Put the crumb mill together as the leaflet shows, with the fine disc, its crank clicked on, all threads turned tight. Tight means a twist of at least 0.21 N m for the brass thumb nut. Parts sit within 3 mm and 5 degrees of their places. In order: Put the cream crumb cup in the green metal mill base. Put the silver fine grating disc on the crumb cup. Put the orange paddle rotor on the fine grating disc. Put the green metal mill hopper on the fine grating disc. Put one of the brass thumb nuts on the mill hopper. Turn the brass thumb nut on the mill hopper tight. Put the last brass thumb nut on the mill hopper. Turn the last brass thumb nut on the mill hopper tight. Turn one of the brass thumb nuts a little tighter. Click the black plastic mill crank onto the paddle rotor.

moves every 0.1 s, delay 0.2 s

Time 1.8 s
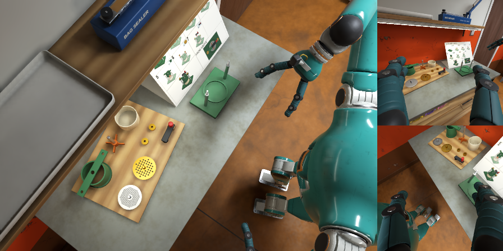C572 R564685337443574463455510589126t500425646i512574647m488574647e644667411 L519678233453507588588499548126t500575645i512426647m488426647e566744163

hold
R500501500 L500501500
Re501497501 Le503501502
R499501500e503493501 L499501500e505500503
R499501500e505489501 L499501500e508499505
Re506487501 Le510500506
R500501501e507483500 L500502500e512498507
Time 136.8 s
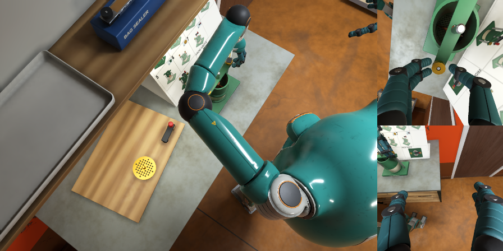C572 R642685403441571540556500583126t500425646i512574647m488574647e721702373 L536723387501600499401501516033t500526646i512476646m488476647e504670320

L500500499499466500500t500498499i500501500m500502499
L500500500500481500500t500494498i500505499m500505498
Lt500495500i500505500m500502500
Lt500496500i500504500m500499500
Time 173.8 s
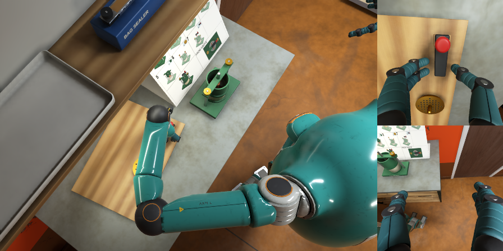C572 R642685403441571540556500583126t500425646i512574647m488574647e721702373 L476754322501600500591499459042t500530646i512471647m488471647e477679249

Lt500487500i500513500m500512500
Lt500496499i500503499m500503499
Lt500485493i500511495m500511495
Lt500473485i500520490m500520491
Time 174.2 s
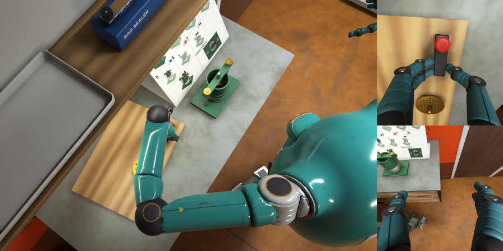C572 R642685403441571540556500583126t500425646i512574647m488574647e721702373 L476754322501600500591499459020t500519647i512482648m488481647e477679249

Lt500468481i500525488m500524489
Lt500470483
Lt500470483i500526489m500526489
Li500526488
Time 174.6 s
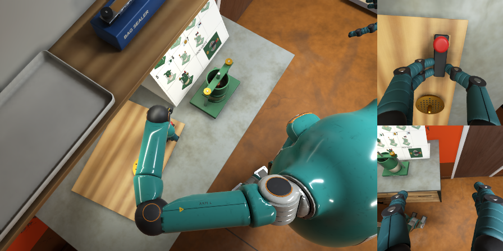C572 R642685403441571540556500583126t500425646i512574647m488574647e721702373 L476754322501600500591499459017t500516645i512482646m488482646e477679249

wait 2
L501494500
L501489500
L500485500
L499485500
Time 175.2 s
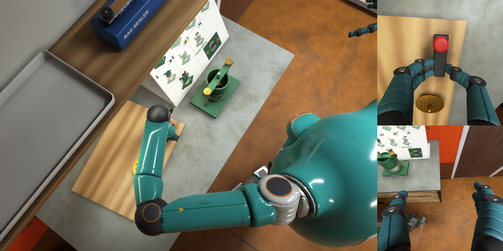C572 R642685403441571540556500583126t500425646i512574647m488574647e721702373 L477753322501600500591499459017t500516645i512482646m488482646e477679249

L500487500
L500490500
hold
hold
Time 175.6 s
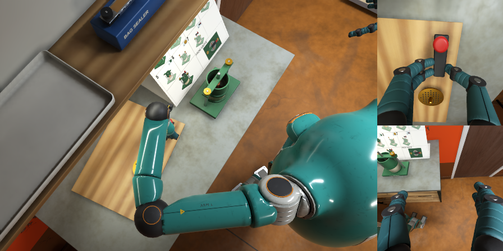C572 R642685403441571540556500583126t500425646i512574647m488574647e721702373 L477747322501600500591499459017t500516645i512482646m488482646e477677248

hold
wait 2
L501493501
L502485502501500501500
L507477506503501502500
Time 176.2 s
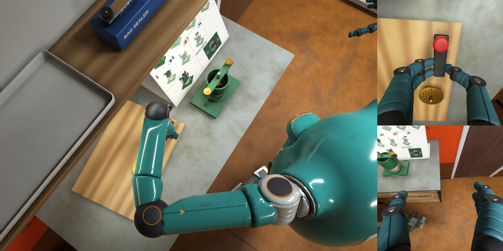C572 R642685403441571540556500583126t500425646i512574647m488574647e721702373 L476746322501600500591499459017t500516645i512482646m488482646e477676248

L513473511505502503500
L520470518509502505500
L526470524512502508500
L530471528514502510500
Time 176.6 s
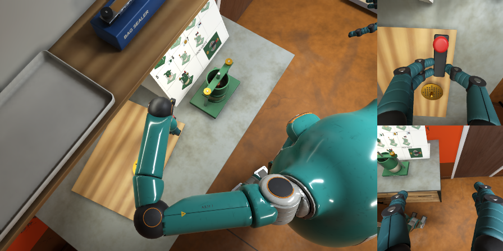C572 R642685403441571540556500583126t500425646i512574647m488574647e721702373 L479737325498600504590504457017t500516645i512482646m488482646e478673248

L532474530514503509500
L533476531512503507500e499496524
L533478532507503505500
L533479533501504501500
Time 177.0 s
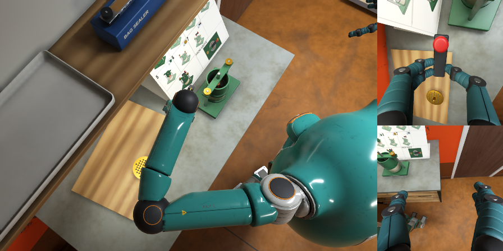C572 R642685403441571540556500583126t500425646i512574647m488574647e721702373 L491725337485596523587524457017t500516645i512482646m488482646e477671252

L533481534495504497500
L533481535490503494500
L534483535487503493500
L532486533486503493500
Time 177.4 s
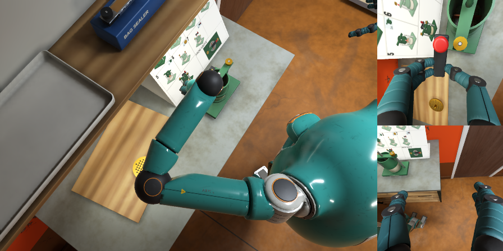C572 R642685403442571540556500583126t500425646i512574647m488574647e722702373 L505716351484595527584527453017t500516645i512482646m488482646e478670271

L530488531488503493500
L525491527491502494500
L522494522494501496500e520489530
L518498518497501498500e516485520
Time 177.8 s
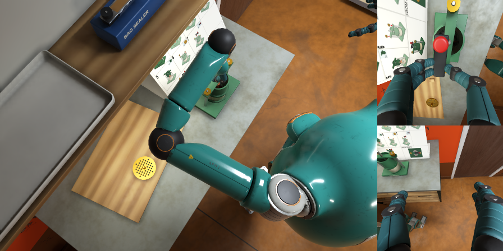C572 R642685403442571540556500583126t500425646i512574647m488574647e722702373 L520709365495600508584509446017t500516645i512482646m488482646e486668297

L513501514e511491513
L507506508
L503508502
L500507500
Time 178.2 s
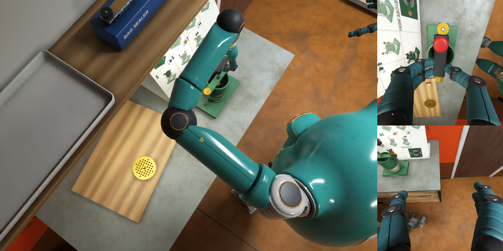C572 R642685403442571540556500583126t500425646i512574647m488574647e722702373 L527708373499600502583502445017t500516645i512482646m488482646e494664307

hold
hold
hold
hold
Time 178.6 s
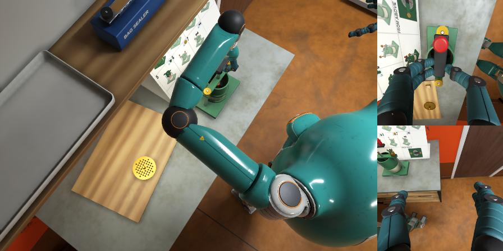C572 R642685403441571540556500583126t500425646i512574647m488574647e721702373 L528711374499600502583502445017t500516645i512482646m488482646e494665308

L500500499500501501500
L501501499500501502500
L501505499
L500509500t500471484i500527488m500526488
L499511500
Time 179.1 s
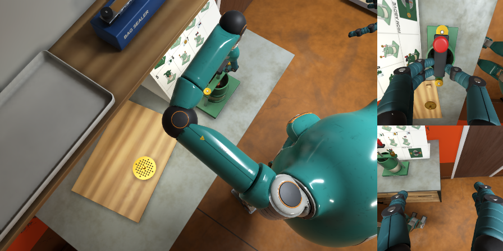C572 R642685403441571540556500583126t500425646i512574647m488574647e721702373 L528711374497600503583504444017t500516645i512482646m488482646e494665308

L500511500
hold
L500502500
hold
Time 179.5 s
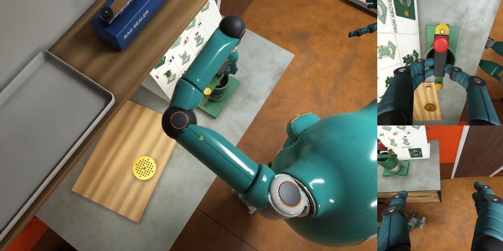C572 R642685403441571540556500583126t500425646i512574647m488574647e721702373 L528715374497600502583504444017t500516645i512482646m488482646e493667308

L500500500
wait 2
L500503500
L500506500
L500508500
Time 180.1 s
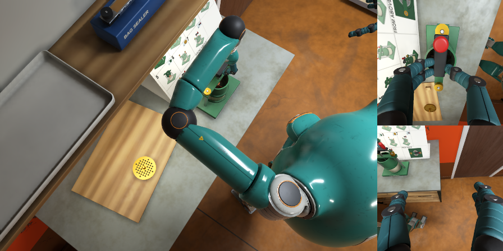C572 R642685403441571540556500583126t500425646i512574647m488574647e722702373 L528716374497600502583504444017t500516645i512482646m488482646e493668308

L500509500
L500512500
L500514500
L500514500t500470483i500526489m500525489
